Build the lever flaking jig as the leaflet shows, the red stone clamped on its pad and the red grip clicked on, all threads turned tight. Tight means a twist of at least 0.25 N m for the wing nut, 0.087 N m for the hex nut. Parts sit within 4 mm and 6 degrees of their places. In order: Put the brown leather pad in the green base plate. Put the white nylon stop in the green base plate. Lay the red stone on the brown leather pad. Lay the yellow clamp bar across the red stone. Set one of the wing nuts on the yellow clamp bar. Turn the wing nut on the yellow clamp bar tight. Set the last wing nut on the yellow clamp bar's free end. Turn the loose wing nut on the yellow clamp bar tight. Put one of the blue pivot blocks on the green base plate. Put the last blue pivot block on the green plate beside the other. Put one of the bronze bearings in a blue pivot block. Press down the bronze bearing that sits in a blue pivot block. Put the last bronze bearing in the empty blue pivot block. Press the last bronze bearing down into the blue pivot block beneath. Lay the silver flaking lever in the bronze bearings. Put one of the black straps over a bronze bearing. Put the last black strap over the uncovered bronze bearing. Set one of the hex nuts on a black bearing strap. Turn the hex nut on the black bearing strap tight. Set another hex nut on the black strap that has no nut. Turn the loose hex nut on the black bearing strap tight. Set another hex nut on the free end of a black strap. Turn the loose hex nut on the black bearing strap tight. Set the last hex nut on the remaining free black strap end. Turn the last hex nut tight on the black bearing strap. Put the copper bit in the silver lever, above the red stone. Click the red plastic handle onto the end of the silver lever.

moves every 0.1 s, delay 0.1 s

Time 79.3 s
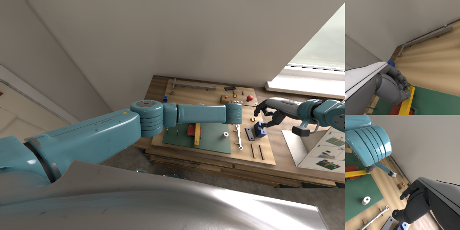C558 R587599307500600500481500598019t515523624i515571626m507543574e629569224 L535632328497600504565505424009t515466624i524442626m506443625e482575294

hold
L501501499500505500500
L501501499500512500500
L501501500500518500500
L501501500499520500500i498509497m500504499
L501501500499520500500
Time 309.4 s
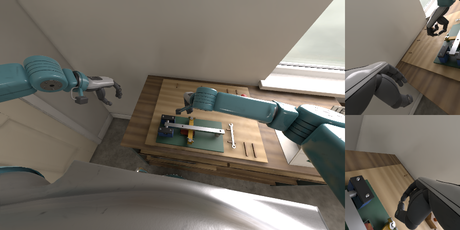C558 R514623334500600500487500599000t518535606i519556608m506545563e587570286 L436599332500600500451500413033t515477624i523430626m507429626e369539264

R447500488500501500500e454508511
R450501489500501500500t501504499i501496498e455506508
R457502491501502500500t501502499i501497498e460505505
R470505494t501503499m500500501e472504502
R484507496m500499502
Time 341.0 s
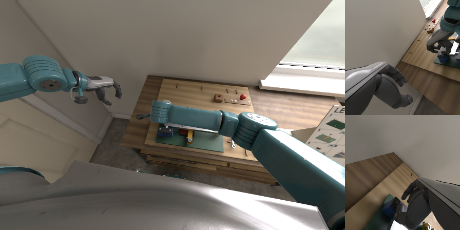C558 R489629330500600500515500599007t516530607i518561608m507543574e557580286 L436599332500600500451500413033t515477624i523430626m507429626e369539264

R492500488
R510500487
R522500493
R523502505e519498502
R520502513
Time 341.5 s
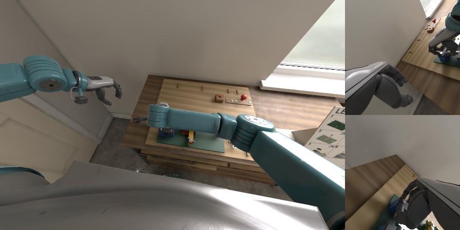C558 R492629326500600500514500599006t518532607i519563608m507543574e561581285 L437599332500600500451500413033t515477624i523430626m507429626e370539264

R497500512i499498499
R478500507
R479499497t501502499i499500500
R493500488
R511500487
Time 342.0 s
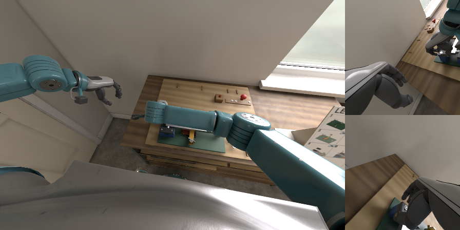C558 R487629327500600500515500599005t518532606i518561608m507543574e555580285 L436599332500600500451500413033t515477624i523430626m507429626e370539264

R521501493
R518501504e517497502
R516502512i500498499
R494499512
R478500507
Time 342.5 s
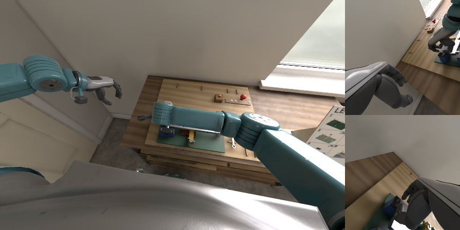C557 R491630329499600500515500599006t517531606i518562608m507543574e558580286 L436599332500600501451500413033t515477624i523430626m507429626e369539264

R479500497
R492501489
R511500487
R522500493
R518500504
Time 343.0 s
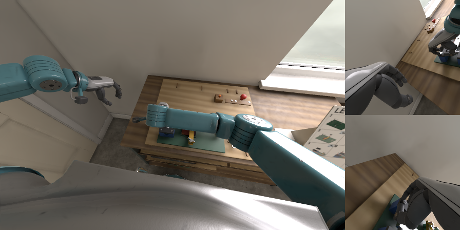C558 R489629326498600501514499599006t518532606i519564609m507543574e559581285 L436599332500600500451500413033t515477624i523430626m507429626e370539264

R515502512
R493499512e490493504
R478500507
R480500497
R492501489
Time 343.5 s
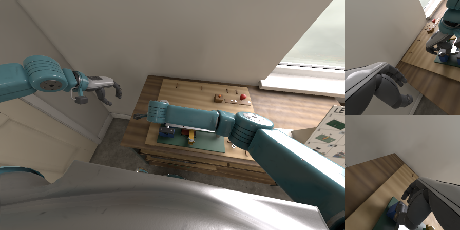C557 R488630330500600500515500599006t517532606i518562608m507543574e557579286 L436599332500600500451500413033t515477624i523430626m507429626e370539265

R510500487
R522500493
R519500504
R516502513
R493499511
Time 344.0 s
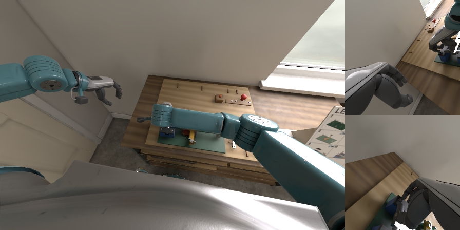C557 R493630328500600500515500599005t518532606i518562608m507543574e561581285 L436599332500600500451500413033t515477624i523430626m507429626e369539264

R477500506e477495503
R477500496
R491500489
R510500488
R522500493
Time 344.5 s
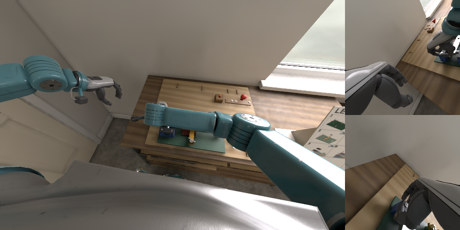C557 R488630326500600501515500599005t518532606i518562608m507543574e557581285 L436599332500600500451500413033t515477624i523430626m507429626e369539264

R518501504
R510502511
R491500512
R478499507e478494503
R480499497
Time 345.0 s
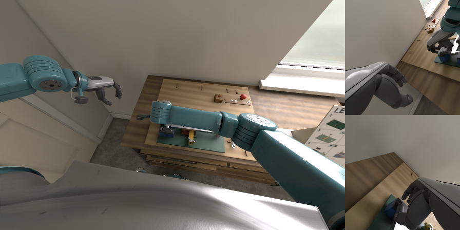C557 R489630330500600500515500599006t517531606i518562608m507543574e556580286 L436599332500600500451500413033t515477624i523430626m507429626e369539264

R493500488
R510501487
R522501493
R517500501
R514502505
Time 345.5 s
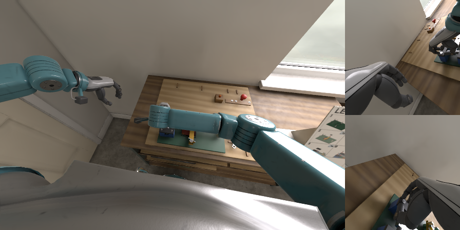C558 R492630326500600500515500599006t518532606i518563608m507543574e561581284 L437599332500600500451500413033t515477624i523430626m507429626e370539264

R503499504i500498499
Ri500499500
hold
R500500500
hold
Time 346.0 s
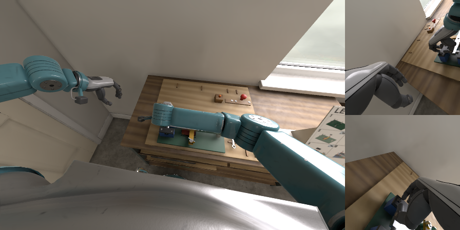C558 R493630327500600500515500599005t518533606i518561608m507543574e561581285 L436599332500600500451500413033t515477624i523430626m507429626e369539264

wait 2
R504500503
R505499506
R493499507
R480500505499500499500e479495503
R480500497e482497502
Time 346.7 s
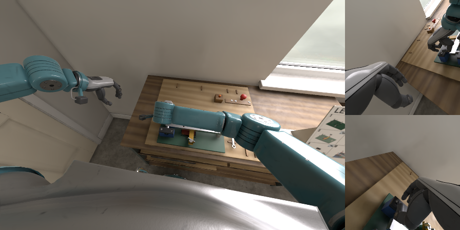C557 R492630329500600500515500599006t515532607i518561608m507543574e558580286 L436599332500600500451500413033t515477624i523430626m507429626e369539264

R491500491500500500500e494500500
R510500489
R522499494
R521501503i500499499
R508500510
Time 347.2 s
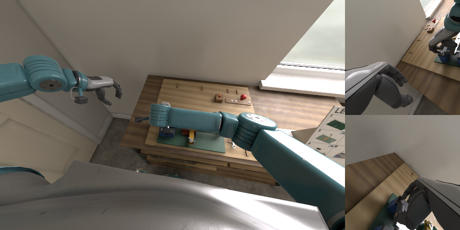C558 R493630326500600500515500599005t518532606i518562608m507543574e562580285 L436599332500600500451500413033t515477624i523430626m507429626e369539264

R490500511
R478500506
R480499497
R491500491
R510501489
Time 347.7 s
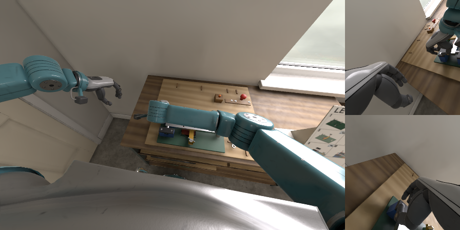C558 R488630328500600499515501599005t517532606i518562608m507543574e556580285 L436599332500600500451500413033t515477624i523430626m507429626e369539264

R522500493e523501500
R521501503
R508500510
R490500511
R478500506
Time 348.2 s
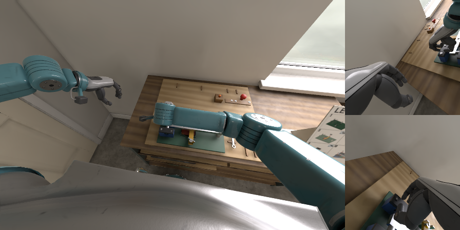C558 R494630328500600500515500599005t518532606i518562608m507543574e562580285 L436599332500600500451500413033t515477624i523430626m507429626e369539264

R481499497
R492500491
R510500490
R522500493e523501500
R520501502
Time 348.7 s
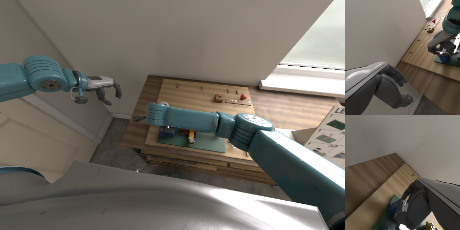C558 R491629326500600500515500599006t518532606i518563608m507543574e561581285 L436599332500600500451500413033t515477624i523430626m507429626e369539264

R507500510i500499500
R490500512
R478500507
R480499497
R491500491
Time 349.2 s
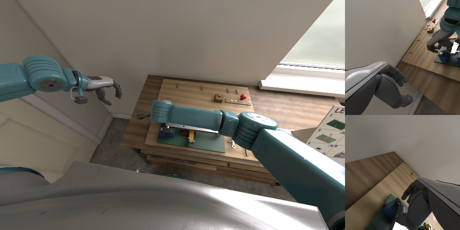C557 R489629329500600499515501599006t516532607i518562608m507543574e556580286 L436599332500600501451500413033t515477624i523430626m507429626e369539264

R510501489
R522500493
R521501503e518497501
R507500510
R489500511
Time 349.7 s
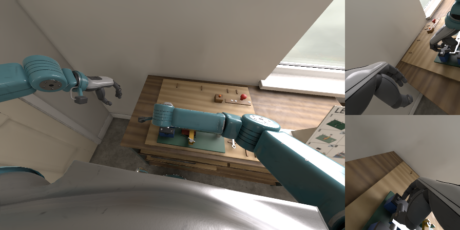C557 R494630328500600500515500599005t518532606i518562608m507543574e562580285 L436599332500600501451500413033t515477624i523430626m507429626e369539264

R478500506
R481499497
R492500491
R510500489
R522500493
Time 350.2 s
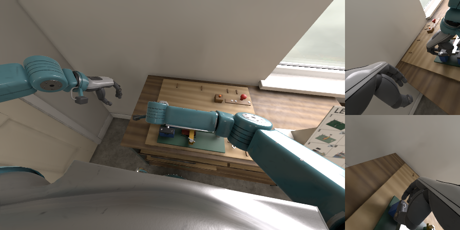C558 R489630327500600500515500599005t518532606i518562608m507543574e558581285 L436599332500600500451500413033t515477624i523430626m507429626e370539264

R521501503
R508500510e505495504
R489500511
R477500506
R481499497
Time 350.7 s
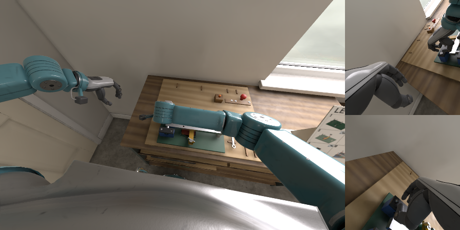C558 R492630329500600499515501599006t515531607i518562608m507543574e558579286 L436599332500600500451500413033t515477624i523430626m507429626e369539264

R493500491
R510500490
R521500494
R520501503
R508500510
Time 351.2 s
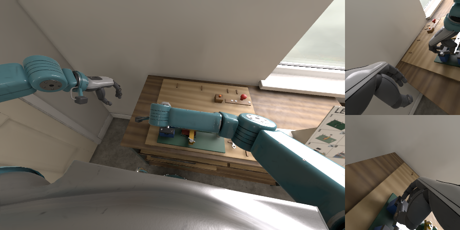C558 R493630326500600500515500599005t518532606i518562608m507543574e562581285 L436599332500600500451500413033t515477624i523430626m507429626e369539264

R490500511
R478500506e478495503
R480499496e482497502
R487499490t507501500
R508501490
